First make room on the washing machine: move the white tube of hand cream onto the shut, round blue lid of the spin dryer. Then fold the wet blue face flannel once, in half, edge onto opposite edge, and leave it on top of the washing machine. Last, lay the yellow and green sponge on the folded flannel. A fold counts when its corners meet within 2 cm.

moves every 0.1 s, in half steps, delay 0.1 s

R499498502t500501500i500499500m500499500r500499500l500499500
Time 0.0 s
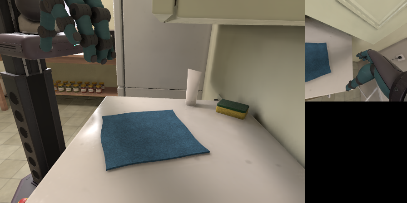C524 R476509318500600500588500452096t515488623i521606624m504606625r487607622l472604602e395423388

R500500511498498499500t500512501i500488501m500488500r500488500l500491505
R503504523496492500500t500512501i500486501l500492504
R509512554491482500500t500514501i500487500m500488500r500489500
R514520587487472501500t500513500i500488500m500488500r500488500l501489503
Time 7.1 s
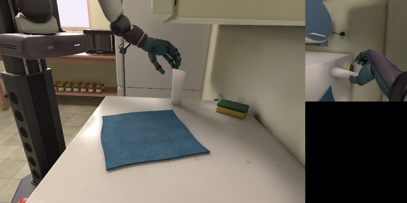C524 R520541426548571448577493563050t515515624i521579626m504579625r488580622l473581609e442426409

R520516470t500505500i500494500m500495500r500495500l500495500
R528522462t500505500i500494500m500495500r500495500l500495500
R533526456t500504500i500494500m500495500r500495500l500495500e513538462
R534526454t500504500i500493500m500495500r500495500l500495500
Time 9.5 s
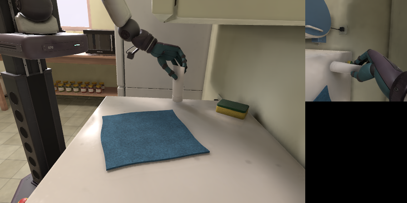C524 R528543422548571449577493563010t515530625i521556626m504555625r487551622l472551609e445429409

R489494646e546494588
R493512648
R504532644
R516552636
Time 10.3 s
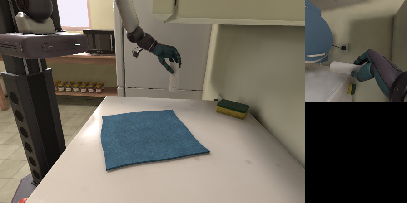C524 R532554465548571448577494563010t515530625i521556626m504555625r487551622l472551609e467443435

R544602603
R543604600e553620576
R537608593e544624572
R532616585e535630568
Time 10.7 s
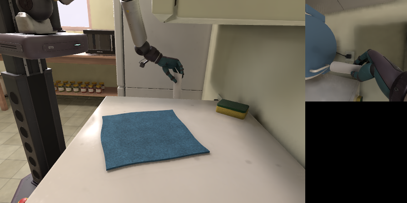C524 R539571482548571448577494563010t515530625i521556626m504555625r487551622l472551609e476461448

R525618572e526630564
R517616556
R510600537
R504576521
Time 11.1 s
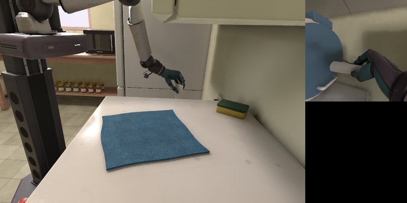C524 R544590493548571448577494563010t515530625i521556626m504555625r487551622l472551609e480480457

R500548509
hold
hold
hold
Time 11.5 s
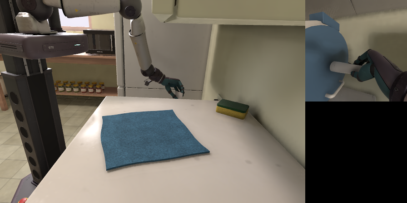C524 R544598495548571448577494563010t515530625i521556626m504555625r487551622l472551609e480486459

hold
R497500501
R497504501
R497508501
R498510499
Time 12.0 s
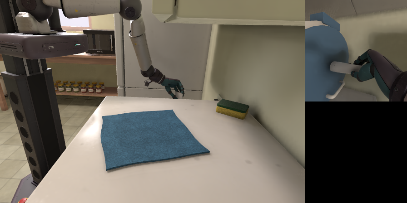C524 R544599495548571448577493563010t515530625i521556626m504555625r487551622l472551609e480487459

R498510499t498514496m500498499r501498499
R498510499
R498510499
R498512499
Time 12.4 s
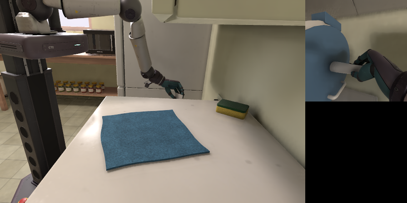C524 R544601495548571448577493563010t514530625i521556626m504555625r487552622l472551609e480489460

R496512498
R496514500
R496496500
hold
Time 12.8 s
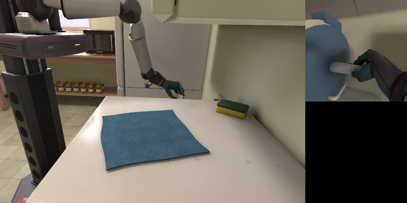C524 R544602495549570448577493563010t512530625i521556626m504555625r487553622l472551609e479490460

Rt502514496
hold
hold
hold
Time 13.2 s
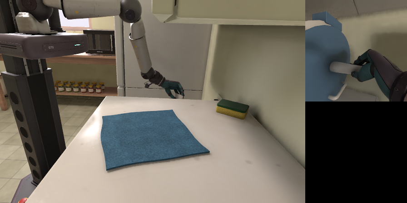C524 R544601495548571448577493563010t514530625i521556626m504555625r487552622l472551609e479489460

Rt500508498i500494498m500498499r500499499
R496498498t500501500i500499500m500499500r500501500
Rt500498500i500502500m500502500r500502500l500502500
Rt500497500i500504500m500505500r500504500l500504500
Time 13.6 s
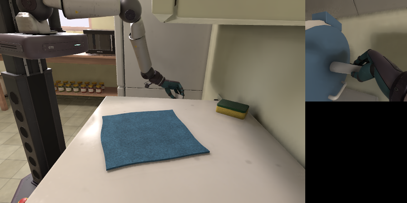C524 R544601495548571448577493563013t514528625i521557627m504555625r487553622l472551609e479489460

Rt500492499i500511499m500512500r500514500l500511500
Rt501488499i500519499m500514500r500518500l500523500
Rt501493499i500514499m500514500r501513500
Rt501497500r500509500
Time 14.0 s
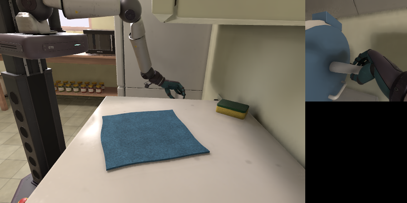C524 R544601495548571448577493563039t514518624i521574625m504571625r488570622l472572609e479489460

Rt501501500i500501500l501505500
hold
Rl500501500
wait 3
R498492499
R498478499
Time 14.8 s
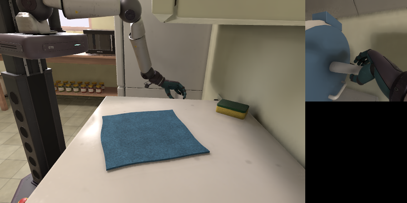C524 R544601495548571448577493563041t515519624i521575625m504575625r487575622l472577609e479489460

R498448499
R498408499
R488382488502502501500e494396469
R469376466505504502500
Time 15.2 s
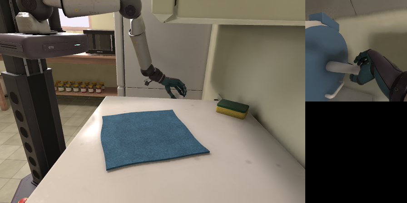C524 R544593495549571448577493563041t515519624i521575625m504575625r487575622l472577609e479479458

R446388441510506507500
R427404419514508508500
R417416406516508509500
R413424400516510509500e461402401
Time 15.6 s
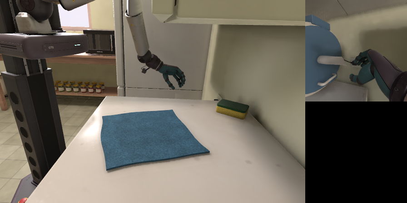C524 R536575486545575451579492561041t515519624i521575625m504575625r487575622l472577609e476460446

R412428399516510509500e452406397
R410430398517510512500
R413432395517510512500
R416438388517510512500
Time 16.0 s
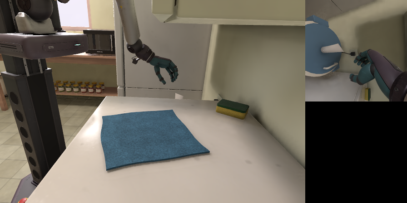C524 R522564471538581456583491556041t515519624i521575625m504575625r487575622l472577609e467445430

R424446381517510512500e412422399
R430456372517510512500e403434393
R438464365518510513500e396448390
R447474360517510510500
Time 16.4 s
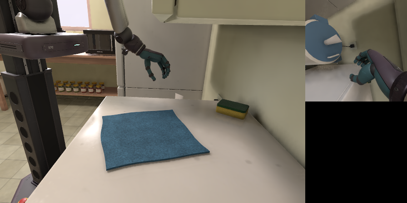C524 R510556452531587462586492551041t515519624i521575625m504575625r487575622l472577609e452433413

R454484357517510510500
R461492353517510510500
R465496353517510512500e387500399
R467498349517510512500e382510401
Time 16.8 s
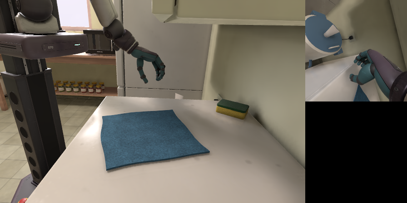C524 R503554429524592470589492545041t515519624i521575625m504575625r487575622l472577609e435430396

R467500349517510512500
R467500349517510510500
R467500349517510510500
R468498350516510509500
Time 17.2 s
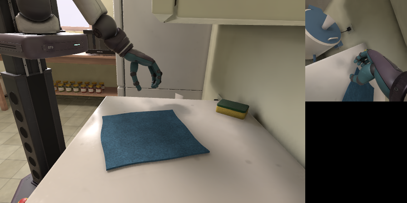C524 R498554406516596478592494540041t515519624i521575625m504575625r487575622l472577609e416434382

R468498350516510509500
R468500352517510510500
R468500352517510510500
R468500352517510510500
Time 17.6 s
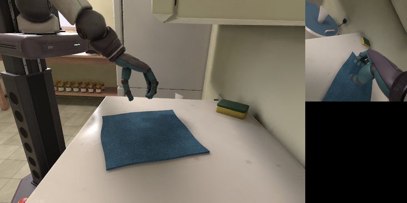C524 R493554382510599486594495534041t515519624i521575625m504575625r487575622l472577609e400441373

R469500353516510509500
R470502351515510511500e475548473
R474506353515508511500e492552474
R480514353514506508500e506562472
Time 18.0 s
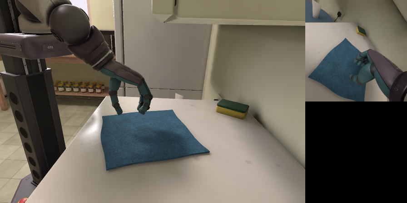C524 R488554358504600495596498529041t515519624i521575625m504575625r487575622l472577609e394449368

R486522360508504506500
R494528372505504502500
R499526394
R501522424
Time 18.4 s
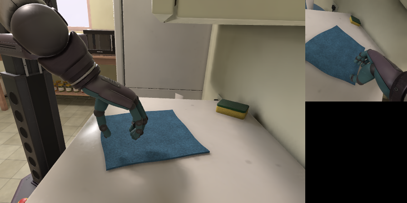C524 R486558336500600501597499526041t515519624i521575625m504575625r487575622l472577609e397461364

R502514452
hold
hold
R500500500
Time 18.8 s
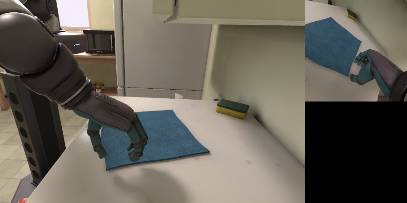C524 R486561328500600501597499526041t515519624i521575625m504575625r487575622l472577609e399465362

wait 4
R500498504
hold
hold
R501498503
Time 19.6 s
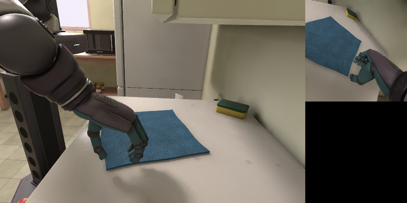C524 R487561328500600500597500526041t515519624i521575625m504575625r487575622l472577609e399465362

hold
hold
R493502506
R488508508
R480520511
